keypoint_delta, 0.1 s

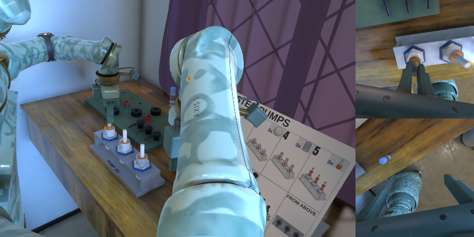R 46 331 359, 0 100 0, 39 0 -92, 110. L -175 483 813, 0 100 0, 34 0 -94, 10. Base. Camera 614, 4 50 87, 100 -8 0

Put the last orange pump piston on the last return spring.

R500500500 L499505500506501487496501513 B500500500
